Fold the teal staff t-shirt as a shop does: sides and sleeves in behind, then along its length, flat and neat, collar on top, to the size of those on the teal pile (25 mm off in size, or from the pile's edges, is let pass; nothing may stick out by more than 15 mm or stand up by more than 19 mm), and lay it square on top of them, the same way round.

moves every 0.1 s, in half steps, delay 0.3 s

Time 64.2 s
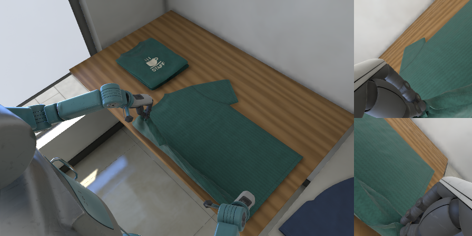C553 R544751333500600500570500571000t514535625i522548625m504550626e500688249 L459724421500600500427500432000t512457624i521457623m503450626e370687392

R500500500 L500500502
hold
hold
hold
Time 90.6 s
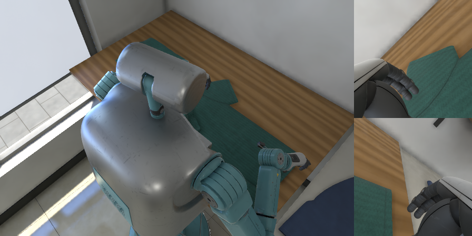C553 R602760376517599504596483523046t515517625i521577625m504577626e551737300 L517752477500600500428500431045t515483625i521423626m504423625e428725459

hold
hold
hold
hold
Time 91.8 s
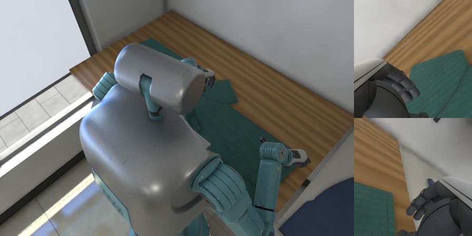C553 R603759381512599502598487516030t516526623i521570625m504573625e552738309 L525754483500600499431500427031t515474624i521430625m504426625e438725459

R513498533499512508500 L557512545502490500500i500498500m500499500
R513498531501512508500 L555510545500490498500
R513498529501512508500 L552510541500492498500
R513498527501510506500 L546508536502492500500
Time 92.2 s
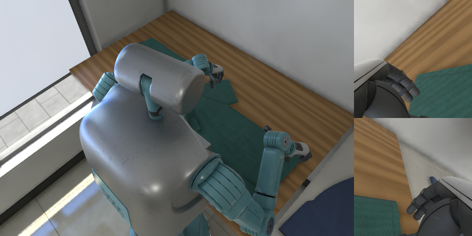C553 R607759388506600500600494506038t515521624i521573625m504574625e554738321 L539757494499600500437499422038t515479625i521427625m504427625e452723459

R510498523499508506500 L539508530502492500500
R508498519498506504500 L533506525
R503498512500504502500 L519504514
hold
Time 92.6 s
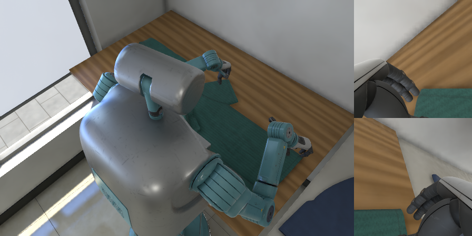C553 R609759393501600500600499500038t515521624i521573625m504574625e556736330 L547758501499600500441499419038t515480625i521427625m504427625e463719459

L500500500
L498500500500498500500
hold
L500500500
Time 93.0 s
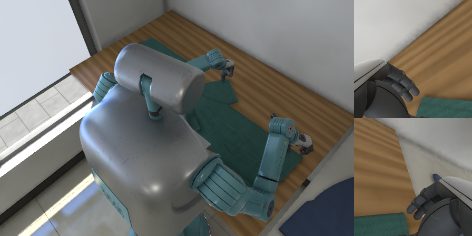C553 R609758395500600500600500498038t515521624i521573625m504574625e556736332 L549759503500600500442500419038t515480625i521427625m504427625e466718459

R502506500 L500504500
R504516500 L500514502502500498500
R506524499500500498500 L498524504504500498500
R506524499500500496500 L498526504
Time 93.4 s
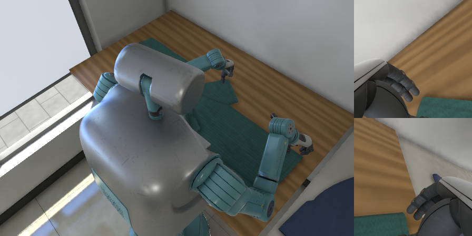C553 R609759395500600500600500498038t515521624i521573625m504574625e556736332 L549759503500600500443500418038t515480625i521427625m504427625e466718458

R504524500500500496500 L497524506502500498500
R504524502500500496500 L499524506502500498500
R504520502 L498522504
R502516500 L500516500502500500500
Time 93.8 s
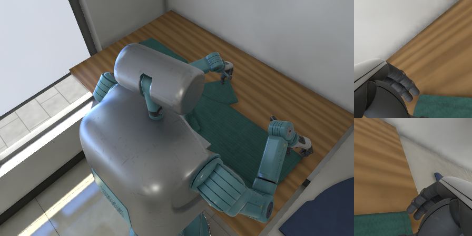C553 R610764394503600500600497498038t515521624i521573625m504574625e555737331 L549764504501600502443502418038t515480625i521427625m504427625e465719457

R500512500 L500512500
R500512500 L500510500
R500512500 L500510500
R500512500 L500510500
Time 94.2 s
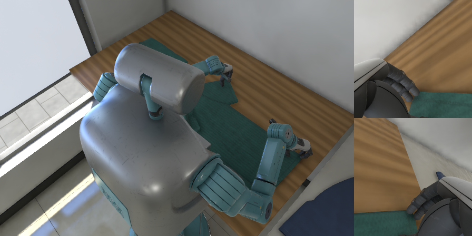C553 R611767395503600500600497498038t515521624i521573625m504574625e554737330 L549767504502600503443503418038t515480625i521427625m504427625e465720457

R500508500 L500508500
hold
R500506500500500500500t501499500
hold
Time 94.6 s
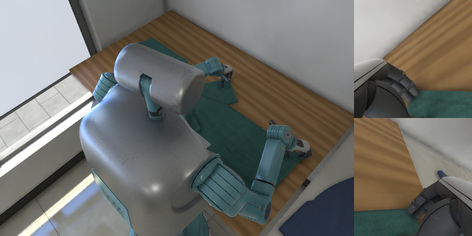C553 R611769395503600500600497498038t515521624i521573625m504574625e554737330 L549769504502600503443503418038t515479625i521427625m504427625e466720456

hold
Rt501504500i500495500m500496500 Lt500494500i500505500m500505500
hold
Rm500496500 Lm500505500
Rt500504500i500495500m500496500 L500506502t500494500i500505500m500505500
Rt500504500i500495500m500496500 Li500505500m500505500
Rt500504500i500495500m500496500 Lt500495500i500505500m500505500
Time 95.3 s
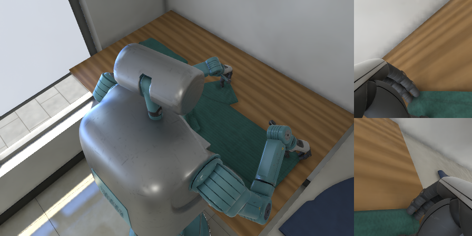C553 R611769395503600500600497498032t515523624i521569625m504570625e554737330 L549769504502600503443503418029t515476625i521431625m504431625e466720456

Rt500505500i500495500m500496500 Lt500494500i500505500m500505500
Ri500495500m500496500 Lt500494500i500505500m500505500
Rt500505500i500495500m500495500 Lt500494500i500505500m500505500
Rt500505500i500495500m500495500 Lt501493500i500505500m500505500
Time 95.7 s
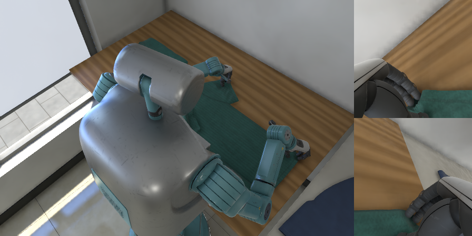C553 R611769395503600500600497498025t515525624i521564625m504566625e554737330 L549769504502600503443503418021t515472625i521436625m504436625e466720456

Rt500506500i500495500m500495500 Lt501493499i500505500m500505500
Rt500506500i500495500m500495500 Lt501493499i500506500m500505500
Rt500506500i500494500m500495500 Lt500493499i500506500m500505500
Rt500507500i500494500m500495500 Li500506500m500505500
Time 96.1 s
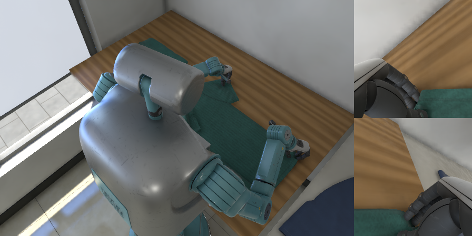C553 R611769395503600500600497498015t515529625i521557626m504560625e554737330 L549769504502600503443503418008t515466625i521443626m504443626e466720456

Rt500507499i500494499m500495500 Lt500494500i500507499m500506500
Rt500508499i500494498m500495500 Lt500494500i500507498m500506500
Rt500507499m500495500 Li500504499m500503500
Rt500506500m500495500 Lt501490497i499508497m500503498
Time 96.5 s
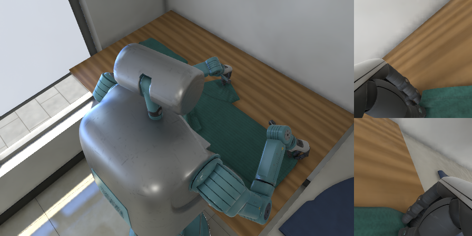C553 R611769395503600500600497498005t515533625i521552626m504555625e554737330 L549769504502600503443504418000t515462625i521447626m504448626e466720456

Rt500506500m500495500 Lt502484494i498512495m500506496
Rt500508500 Lt502480492i497515494m500507496
Rt500507498i500501500m501498499
Rt501512496i499496499m501496498
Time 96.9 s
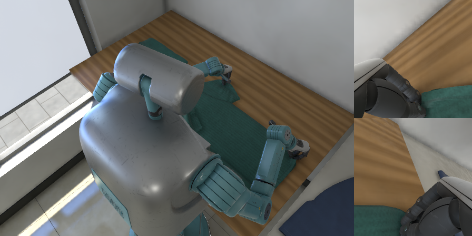C553 R611769395503600500600497498000t515537625i521548625m504550626e554737330 L549769504502600503443504418000t515461626i522449626m504450626e466720456

Rt502518493i499492497m501493496
Rt502521492i499489496m501492496
hold
hold
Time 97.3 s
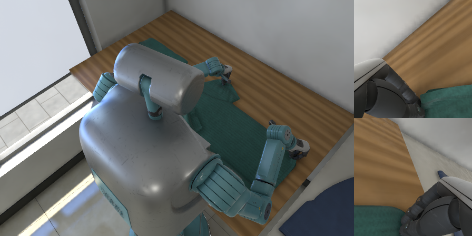C553 R611769395503600500600497498000t516539626i521549625m504550626e554737330 L549769504502600503443504418000t512462625i517449625m503451626e466720456

hold
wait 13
R500502500500498500500e507498493 L498498500
R500496498500496502500 L498490500498502502500
R500488498500494502500 L498480500
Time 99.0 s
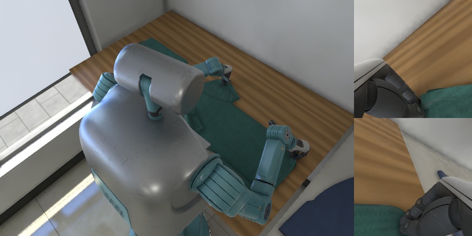C553 R611769395504600500600496498000t516540625i522548625m505550626e554737330 L549769504502600503443504418000t513462625i517449625m503451626e466720456

R498480498500494502500 L498474500498502500500
R498478498500492504500 L498472500498502500500
R498480496500492504500 L500472500496502502500
R498482496500494502500 L502476500e501486512
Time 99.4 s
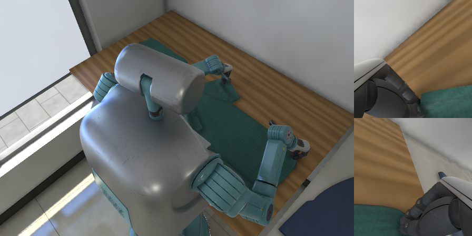C553 R610767394502600500600498502000t516540625i522548625m505550626e556737328 L549765504501600502442502419000t513462625i517449625m503451626e465720457

R498486496498496502500 L500480498
hold
R500498500
hold
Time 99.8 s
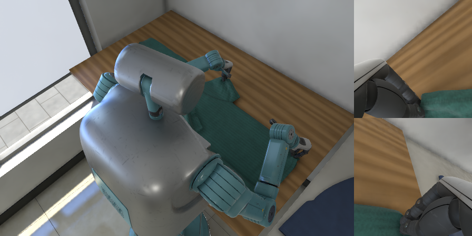C553 R610763394500600500600500506000t516540625i522548625m505550626e557736328 L549760504500600500441501419000t513462625i517449625m503451626e465718459

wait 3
R500496500500494500500 L498484498
R500492498500488500500 L493468495500502500500
R498488496500486500500 L489458493500504500500
R495488494500484500500 L487456489
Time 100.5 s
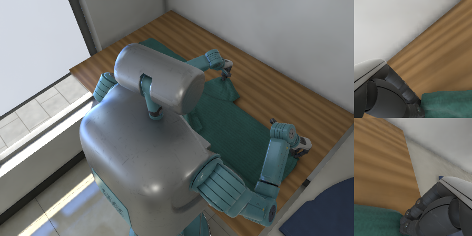C553 R610762394500600500600500508000t516540625i522548625m505550626e557736328 L548759504500600500441500419000t513462625i517449625m503451626e465718460

R497488494500484500500 L485452487500504502500
R497486492500482500500 L480450484500506502500
R495484492500480500500 L478448480500506500500
R495484492500480500500 L474450476498504500500
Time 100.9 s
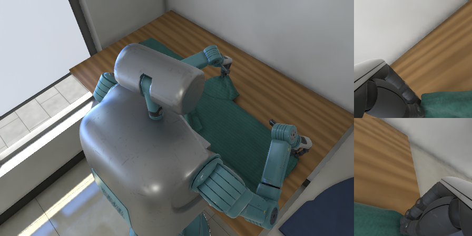C553 R609760393500600500598500519000t516540625i522548625m505550626e558736324 L546750502500600500439500421000t513462625i517449625m503451626e462717462

R493486491500480500500 L469450473498504500500
R493486489500478500500 L465450469500506500500
R491486489500478500500 L462452465500506500500
R491486489500478500500 L458456464498506502500
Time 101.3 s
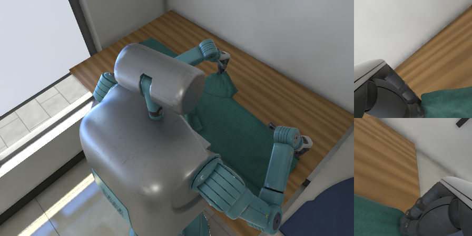C553 R608757391500600500595500532000t516540625i522548625m505550626e560735319 L540739497500600500436500423000t513462625i517449625m503451626e457716464

R489486487500478502500 L456464462498506502500
R489488485500478502500 L456466460
R489488485500478500500 L456472460500504500500e467498507
R489490487500478500500 L456476460500506500500
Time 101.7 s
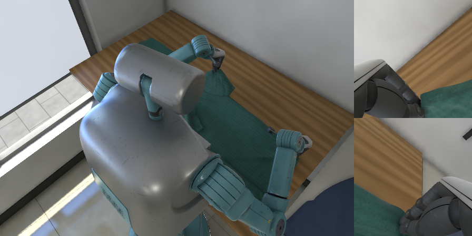C553 R606754389500600500588500547000t516540625i522548625m505550626e561734314 L532730489500600500433500426000t513462625i517449625m503451626e451717465

R487492487500480500500 L456482460
R487494487500482500500 L458488460498504502500
R489494487500482500500 L460492464498504502500
R489496487500484502500 L463494467498504500500
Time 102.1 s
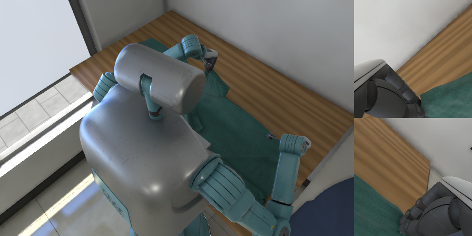C553 R604752386500600500581500559000t517540625i522548625m505549626e562732308 L524725482501600501431501428000t513462625i517449625m503451626e444717466

R491496489500486500500 L465496471500504500500e468496505
R493496491500488500500 L471500473e465486511
R495498494500492500500 L482500484e477486510
hold
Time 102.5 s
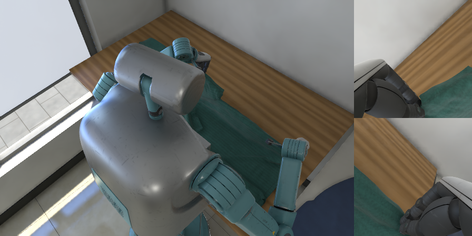C553 R601750383500600500572500569000t517540625i522548625m505549626e563730303 L515724474500600500428501430000t513462625i517449625m503451626e438718466

hold
hold
hold
R502500500 L500500502 B499500500
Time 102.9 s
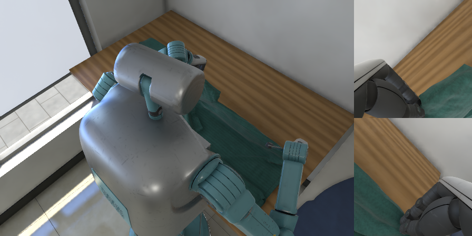C553 R600750383500600500570500572000t517540625i522548625m505549626e563730301 L512724472500600500428500430000t513462625i517449625m503451626e435716467

R504500504 L502500504 B498500500
R507500505 L505500506 B496500500
R507500507 L509500507500502500500 B495500500
R509500509 L511500509 B493500500
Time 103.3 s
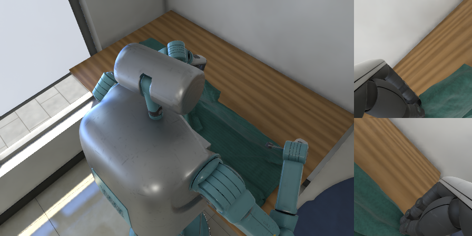C553 R601750382500600500570500572000t517540625i522548625m505549626e563730301 L512724472500600500428500430000t513462625i517449625m503451626e435716467

R511500511 L511500511 B492500500
R515500513 L513500513 B490500500
R517500514 L515500515 B489500500
R518500516 L518500516 B488500500
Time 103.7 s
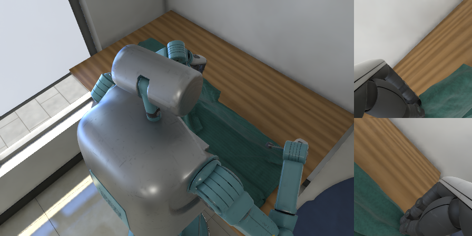C553 R600750383500600500570500572000t517540625i522548625m505549626e562730301 L512724472500600500428500431000t513462625i517449625m503451626e434716466

R518500518 L520498518 B488500500
R520500520 L520500520 B487500500
R522500520 L522500522 B485500501
R522498520 L522500522 B484500501
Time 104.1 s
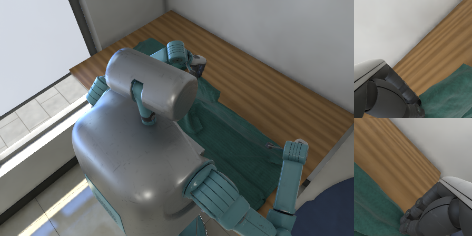C553 R600750382500600500570500572000t517540625i522548625m505549626e560729302 L512724472500600500428500431000t513462625i517449625m503451626e434715462

R522498522 L522498522 B484500500
R524500524 L524500522 B484500500
R526502524 L524500524 B484500500
R524500524 L524500524 B484500500
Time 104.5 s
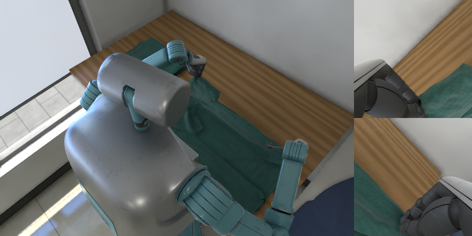C553 R600750382500600500570500572000t517540625i522548625m505549626e557728302 L512724472500600500428500431000t513462625i517449625m503451626e432714458

R524498524 L524498524 B484500500
R524500524 L524500524 B483500500
R524500522 L524500522 B484500500
R522500520 L522500520 B485500500
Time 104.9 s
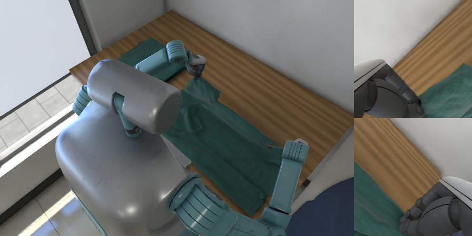C553 R600750383500600500570500572000t517540625i522548625m505549626e555727303 L512724472500600500428500431000t513462625i517449625m503451626e431712454

R522500520 L522500522 B485500501
R522500520 L522500522 B486500501
R520498518 L518500518 B487500500
R518502518 L518500518 B488500500
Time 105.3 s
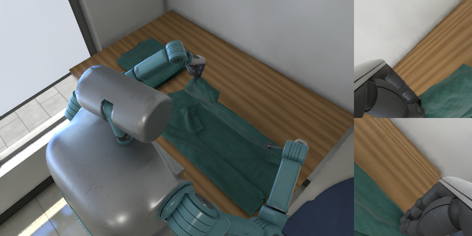C553 R600750382500600500570500572000t517540625i522548625m505549626e552725304 L512724472500600500428500431000t513462625i517449625m503451626e430711449

R518502516 L518500516 B489500500
R515500515 L513498513 B490500500
R513498513 L511498511 B491500500
R509500509 L511500511 B493500500
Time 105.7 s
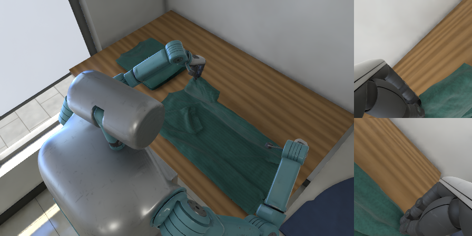C553 R600750383500600500569500572000t517540625i522548625m505549626e549723305 L512724472500600500428500431000t513462625i517449625m503451626e430709446

R509500507 L509502509 B494500500
R507500507 L507500505 B496500500
R504500504 L504500504 B497500500
hold
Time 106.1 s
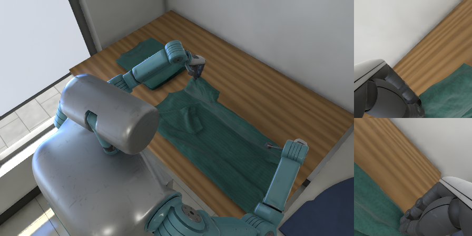C553 R600750382500600500569500572000t517540625i522548625m505549626e548722305 L511724471500600500428500431000t513462625i517449625m503451626e429708444

hold
hold
hold
hold
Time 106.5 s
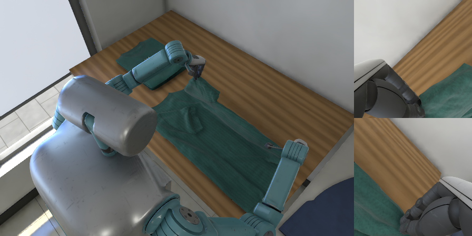C553 R600750382500600500570500572000t517540625i522548625m505549626e547721305 L511724471500600500428500431000t513462625i517449625m503451626e429708443

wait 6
R498502498500496500500 L491502491
R493504495502492500500 L480506482500502500500
R491504491502488500500 L474508476500504500500
R491506491502488500500 L471510475502504498500
R493506491502486498500 L471512473502504498500
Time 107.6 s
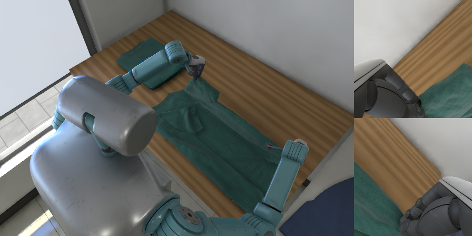C553 R600751382500600500568500573000t517540625i522548625m505549626e547722304 L510724470500600500428500431000t513462625i517449625m503451626e427709443

R491508491502486498500 L469516471500504500500
R489510489502484500500 L469520469500506500500
R489510489502484500500 L467522469
R489510491502482500500 L467526469502504498500
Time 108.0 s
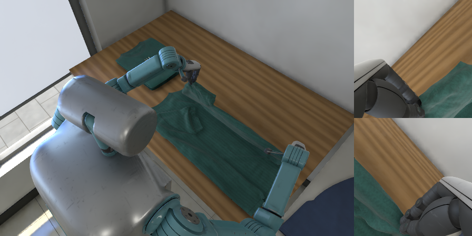C553 R597752380501600502560498580000t517540625i522548625m505549626e547723300 L504727464501600501426502433000t513462625i517449625m503451626e420713442

R491512491502482500500 L467528469502506498500
R493512491502482500500 L469532469500506498500
R491514491502482500500 L469536471500506498500
R491514491502482500500 L471540473500506498500
